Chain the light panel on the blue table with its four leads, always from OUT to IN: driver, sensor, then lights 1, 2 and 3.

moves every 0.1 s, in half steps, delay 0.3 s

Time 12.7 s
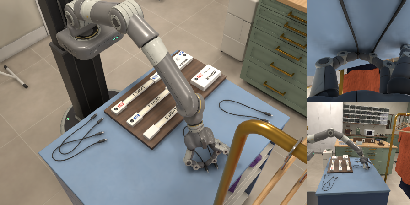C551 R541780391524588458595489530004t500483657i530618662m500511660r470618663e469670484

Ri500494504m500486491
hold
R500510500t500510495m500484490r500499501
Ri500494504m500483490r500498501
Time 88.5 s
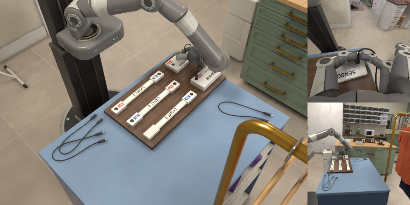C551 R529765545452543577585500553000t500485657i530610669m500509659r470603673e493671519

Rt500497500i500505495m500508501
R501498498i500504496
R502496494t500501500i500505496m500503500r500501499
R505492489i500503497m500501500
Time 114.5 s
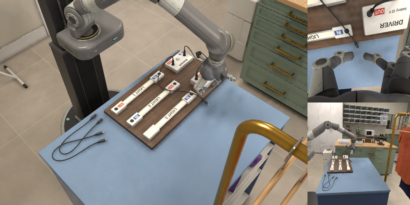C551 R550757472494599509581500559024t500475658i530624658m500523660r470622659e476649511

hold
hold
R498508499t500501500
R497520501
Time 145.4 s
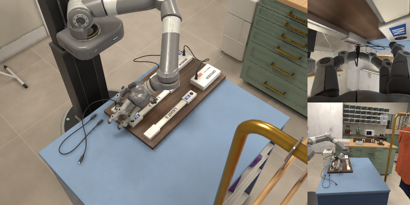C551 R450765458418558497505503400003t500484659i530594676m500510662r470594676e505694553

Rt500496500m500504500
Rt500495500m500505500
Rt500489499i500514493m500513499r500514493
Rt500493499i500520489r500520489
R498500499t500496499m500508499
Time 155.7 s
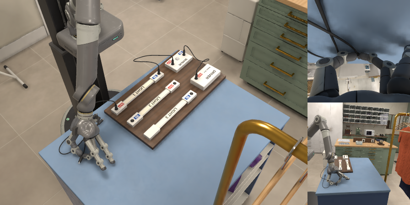C551 R417780404484585449588489455005t500483658i530625657m500511661r470625657e439638490

Rt500521487i500492506m500468475r500492506
Ri500492506r500492506
Ri500492506r500492506
Ri500492506r500492505
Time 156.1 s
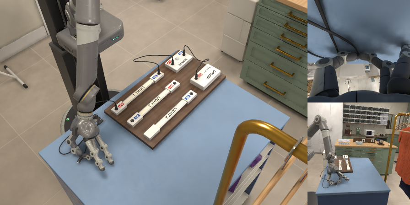C551 R417780404484585449588489455004t500483657i530619662m500510660r470618663e439638490

Rr500492505
R500508500
Ri500492506r500493504
hold
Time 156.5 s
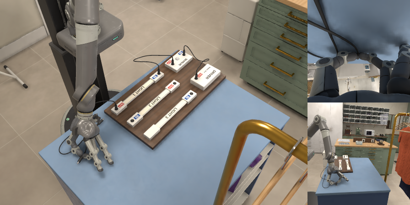C551 R417780404485585449588488455004t500483658i530616664m500511661r470608670e438638490

hold
Rr500497502
hold
hold
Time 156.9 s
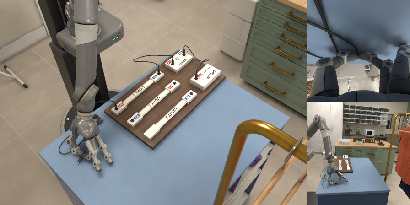C551 R417780404486585449588488455004t500483658i530615665m500511661r470601674e438638490

R499502502r500500499
R499492502
R501474503506504501500
R507454505514504497500t500519487i500495503m500469476r500496502
R517436507522504490500t500516489i500497502m500473480r500494503
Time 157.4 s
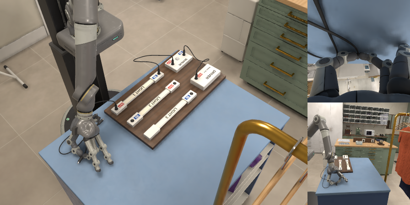C551 R417780404486585449588487455004t500484658i530615666m500511661r470599675e437637490

R519428511530508485500t500518488i500497501m500470477r500495502e487470536
R520426513536510483500t500520486i500497502m500468474e466474523
R522426514537510479500e447478508
R525430517541510476500i500496502r500501500e440486494
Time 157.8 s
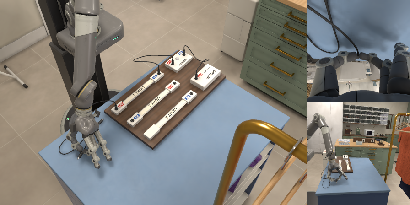C551 R419771405488590457587489452004t500484658i530607671m500511661r470596676e439633497

R532438522542512473500i500499501e450500480
R542450529544514469500i500499500e464512472
R553468538545514465500
R560482543546514463500i500501499
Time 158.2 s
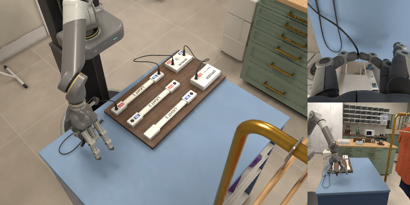C551 R424757408498598480582490444004t500484658i530605672m500511661r470593677e429628499

R563494545544514463500i500498501
R566502548543514460500i500496502
R569506552542514457500
R570510554541516456500
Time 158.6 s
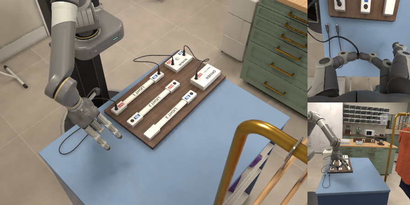C551 R436748418524596516573493432004t500484658i530603673m500511661r470594677e423632493

R572516555538516458500i500497501
R569524556533514460500
R558530547525512467500
R544530534518508477500t500522486i500497501m500466474
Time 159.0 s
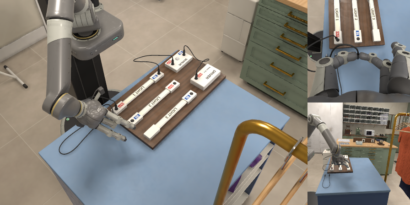C551 R452748430553576538563495423004t500484658i530599675m500511661r470594677e418638484

R525524522510506487500
R511516509505504493500t500519488i500496501m500470478r500498500
Rt500516490i500495502m500474482r500497501
R502502501t500513492i500495502m500478486r500495502
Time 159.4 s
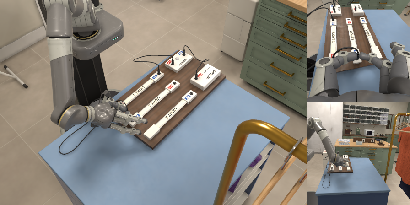C551 R465754440571553546556497417004t500484658i530596676m500511661r470594677e415646476

Rt500512493i500498501m500480487r500498501
Ri500501500r500501500
Ri500503499r500503499
hold
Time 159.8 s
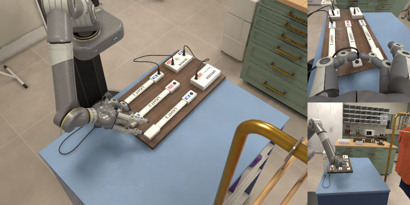C551 R467756441574549546554498416003t500484659i530591678m500510662r470591678e415647475

R500502500
R497512501501500498500
R497524501i500502499r500502499
R498530499502500496500
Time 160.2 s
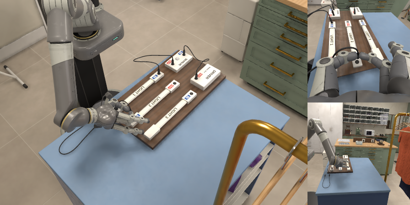C551 R467756441574550546554498416003t500484659i530593677m500510662r470593677e415647475

R498528499
R498522499
R500514500
R500510500
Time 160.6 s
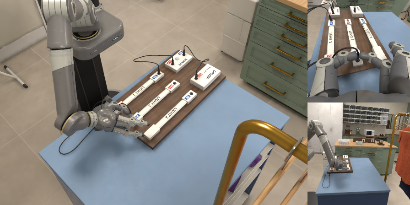C551 R466761441575547547554497416003t500484659i530594676m500510662r470594677e414651472

R500506500
R500506500e510502498
R500506500t500514491m500477484
R501508503t500516490m500474482
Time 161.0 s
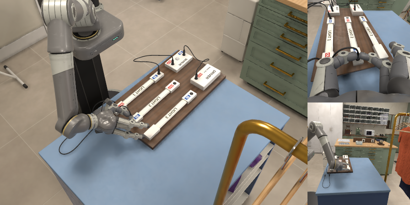C551 R466764441575547547554497416003t500484659i530594676m500510662r470594677e414653470

R499508502t500518488m500471479
R500506500t500520487m500469476
R499508502t500522485m500466473
R499512502t500523484m500465471
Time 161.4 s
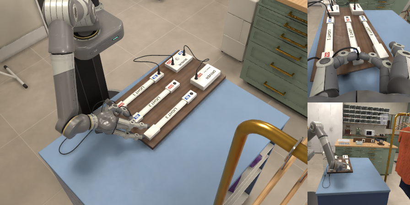C551 R466764441575547546554497416003t500484659i530594676m500510662r470594677e415654470

R500514500
R500514500
R501512503
R501510503
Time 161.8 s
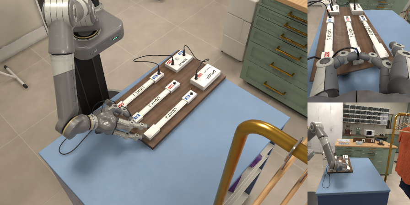C551 R466765441575547546554497416003t500484659i530594676m500511662r470594677e415654469

R499512502
R499514502
R499512502
R501510503
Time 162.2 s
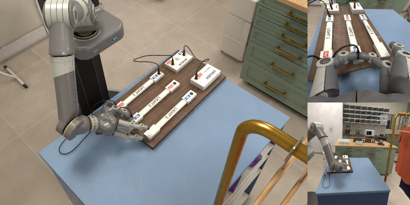C551 R466767441575547546554497416003t500484659i530594676m500510662r470594677e415655469

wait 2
R499506502i500501500m500466472
R500500500500500500500t500515489i500509496m500476481r500509495
Rt500502497i500517491m500496493r500520488
Rt500493500i500523486m500509498r500523486
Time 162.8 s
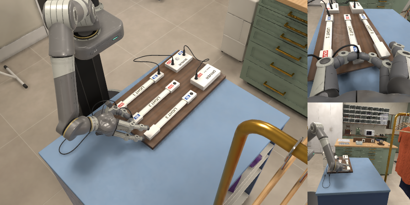C551 R466767441575547546554497416003t500484659i530594676m500510662r470594677e415656468

R500498500t500492500i500520486m500512498r500517489
Rt500492500m500512501r500512491
Rt500496499i500506495m500506501r500508493
Rt500499499i500505496m500501500
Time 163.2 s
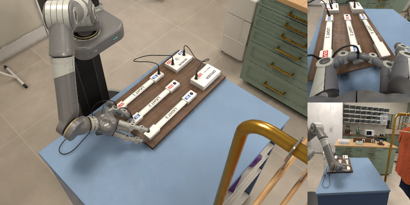C551 R466767441575547547554497416004t500484659i530606671m500511660r470607670e415656468

R494496498m500499500
R489490495r500501499
R479480489497500501500
R473470486496502505500
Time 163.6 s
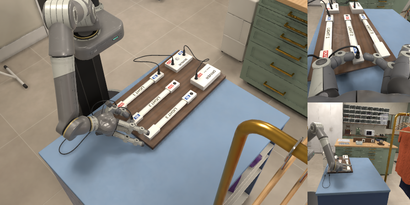C551 R466767441575547546554497416022t500476658i530622659m500522660r470624658e415655469

R471456487493508512500
R471448492489512521500
R477442499484514532500e541414583
R482440505483518540500e553406605
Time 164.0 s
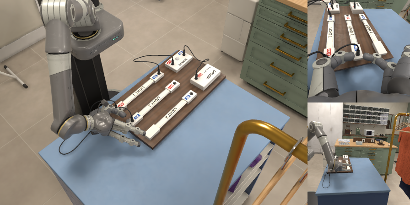C551 R462763439574549545553496416021t500476658i530624657m500521660r470624657e413652471

R490434509480522546500
R489434510481522549500
R489436510485524550500
R490440509487524551500
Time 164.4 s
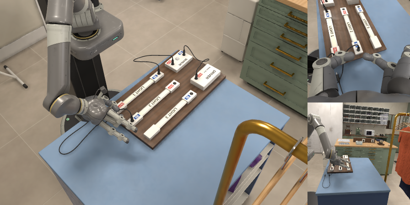C551 R456751438565570530543498410021t500476658i530624657m500521660r470624657e420634488

R490448509489528545500
R488460508494534539500
R487474505498542530500
R487488505499548522500
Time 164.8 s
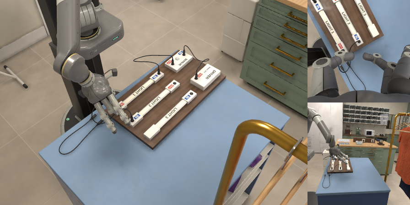C551 R453737439539592510526499403021t500476658i530624657m500521660r470624657e424619515

R488496508502552516500
R488498508503552512500
R492500503501534507500
hold
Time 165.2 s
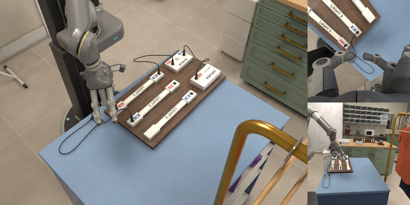C551 R450731441518598498494499400021t500476658i530624657m500521660r470624657e422615527

hold
R498504499503504503500
R492510499504512506500
R486520498504524511500
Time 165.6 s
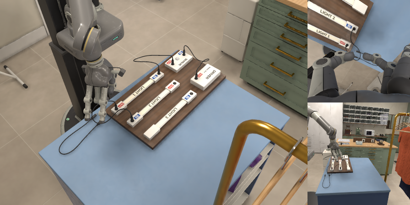C551 R448731442512599495469499405021t500476658i530624657m500521660r470624657e422614530

R477526497507536514500
R472528494510546517500
R466528494513552521500
R459520493515554520500
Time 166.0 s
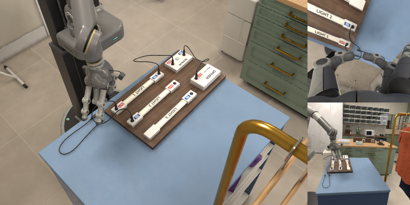C551 R446733441507600497459500409021t500476658i530624657m500521660r470624657e424615528

R457512493519554517500
R456510492520554515500
R458514491520552513500
R466522494524552510500
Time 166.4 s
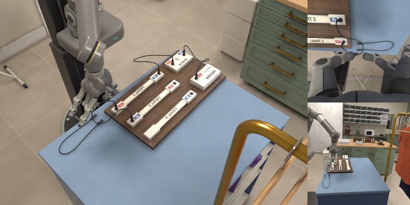C551 R438739440493600506428500431021t500476658i530624657m500521660r470624657e433619520

R470532494525554508500
R476542494524554506500
R482550497523554501500
R482552497524554500500
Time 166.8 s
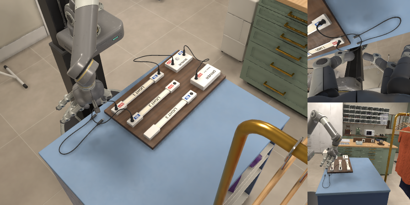C551 R430741439490597524408500462021t500476658i530624657m500521660r470624657e441628507

R483552495523552497500
R482554497522550494500
R483554499520548493500
R486550498514538493500
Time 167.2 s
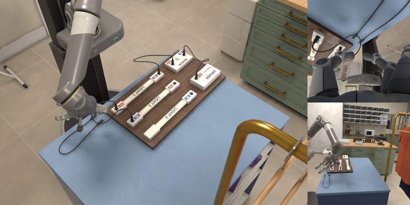C551 R425752439503589546400499509021t500476658i530624657m500521660r470624657e443641489

R490544498509526495500
R495532502503514497500
R499522502501506498500
R500510500
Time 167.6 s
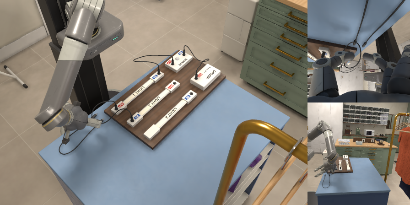C551 R422764438525580554409499543021t500476658i530624657m500521660r470624657e438653475

hold
hold
hold
R497502507500508500500t500498500m500502500
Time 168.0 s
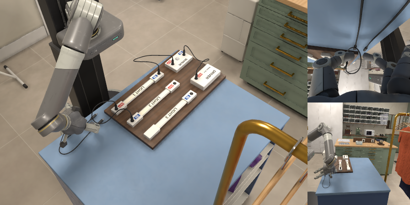C551 R421769438530579554413499549021t500476658i530624657m500521660r470624657e436657472

R494504513500518500500
R488506523500532500500
R482508531500546500500
R482510536498550499500
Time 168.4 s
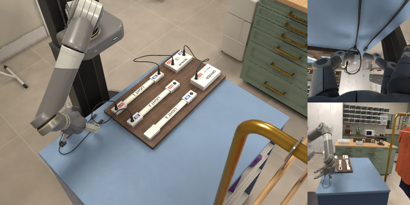C551 R421769439532579553415499553022t500476658i530624657m500522660r470624657e436657472

R487514536498546499500
R498524536500534500500
R508532532500520500500
R513534525500510500500
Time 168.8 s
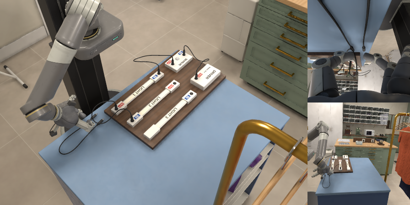C551 R418771445546579541434500575025t500475658i530624657m500523660r470624657e435653474

R514530519
R509522510
R504514506t500505500m500496500
R501506503t500506500m500495500
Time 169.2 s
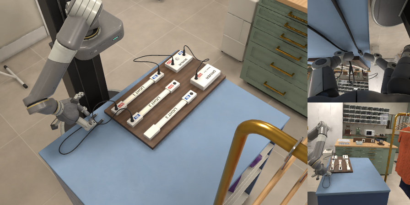C551 R420778452554578531449501586025t500475658i530625657m500523660r470624657e436653474

hold
Rm500495501
Rt500502501m500496501
R499504502t500502501m500495501
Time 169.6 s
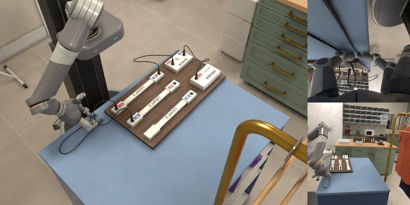C551 R420781453554579531449501586018t500478657i530625657m500519660r470624657e437655474

Rt500503500m500495500
Rt500503501m500495500
Rt500503501m500495500
Rt500503501m500495500
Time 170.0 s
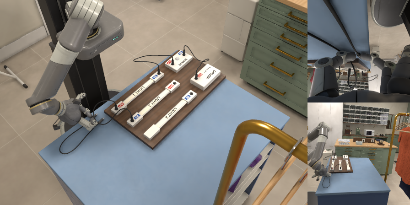C551 R420781453553579531449501586011t500480657i530625657m500515660r470624657e437655474

Rt500503499i500499501m500494497r500499501
R501506503t500511494i500496503m500481488r500496503
Rt500518488i500493506m500471478r500494505
Rt500520487i500493506m500468475r500492506
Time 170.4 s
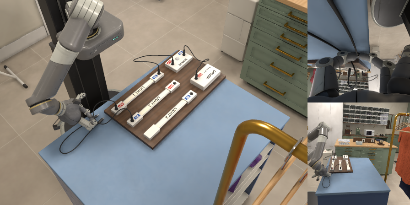C551 R420780453553579531449501586005t500483658i530625657m500511661r470624657e437655474

Rt500521487i500492506r500492506
Ri500492506r500492506
Ri500492506r500492505
Ri500492505r500492505
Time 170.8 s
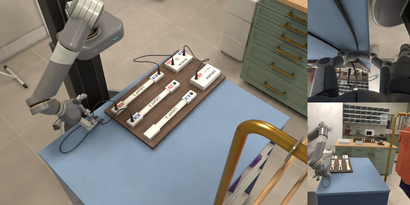C551 R421781453553579531449501586004t500483657i530619662m500511660r470619661e437655474

Ri500493505r500492505
hold
Ri500496502r500494504
R501508503i500501499r500494504
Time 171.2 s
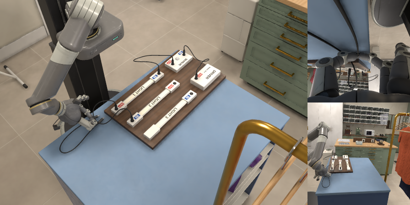C551 R420781453553579531449501586004t500483657i530609669m500511661r470609668e437655474

Rr500493504
Ri500498501r500493504
hold
hold
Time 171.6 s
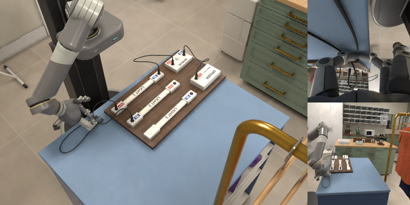C551 R421781453553579531449501586004t500483657i530605672m500511661r470601673e437655474

R496504500
R489498495i500498501r500499500
R478486484
R472470475t500520487i500498501m500468476r500499500
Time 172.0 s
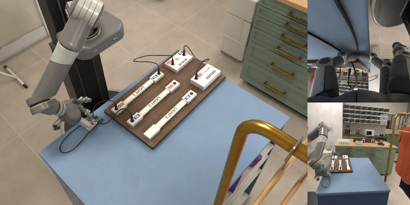C551 R420781453553579531449501586004t500483657i530602673m500511661r470595676e437655474

R470448468499496502500t500517489i500496502m500472480r500496501
R472432468498492506500t500514492i500494503m500477485r500493503
R481416472495486507500t500512493m500480487r500496502
R492400477493478510500t500514492i500498501m500477485r500501500
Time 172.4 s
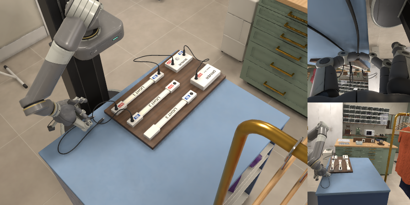C551 R416776449553579532448500586004t500484658i530601674m500511661r470594677e434654473

R503388484490472513500t500516490m500475482r500504499
R508384491487468514500t500518488i500501499m500472479r500504498
R511380494487466514500t500520487m500469476
R512378492487464514500t500521485m500467473r500502499
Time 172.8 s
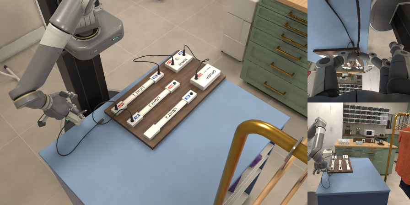C551 R412756443543584534438500578003t500484659i530596677m500510662r470590678e433644481

R514378493486464513500i500499500
R513378495484464511500i500498500
R513378495483464510500
R513378495483464510500
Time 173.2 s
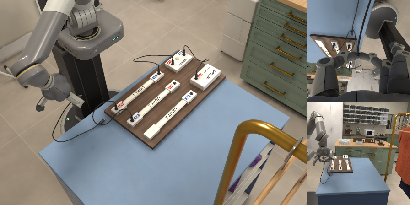C551 R414729441524591532420500560003t500484659i530596676m500511662r470594677e434629499

R513378495483464508500
R513380495482464505500
R516384494481464505500
R521390492481464505500
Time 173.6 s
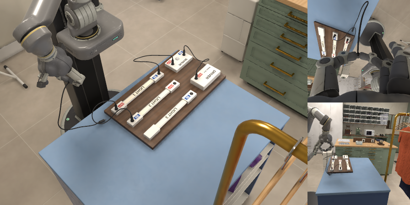C551 R416702439509597523407500536003t500484659i530594676m500511662r470594676e429619517

R528400490480462502500
R536412487480462500500
R544422484478462499500
R553434479477460497500
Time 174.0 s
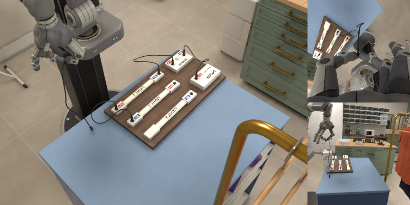C551 R419676437501600509400500510003t500484659i530594676m500511662r470594676e421615529

R560446478478460495500
R568456475476462494500
R577468472475460492500
R584478471477458488500
